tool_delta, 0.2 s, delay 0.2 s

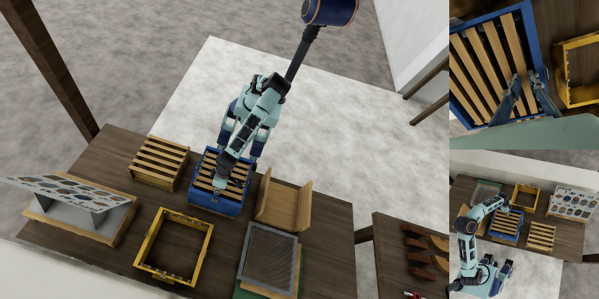R 117 1013 422, -1 100 -1, -29 -1 -96, 21. Base. Camera 1228, 12 83 54, 99 -15 0

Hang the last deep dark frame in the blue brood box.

R500498503501500500479 B500500500
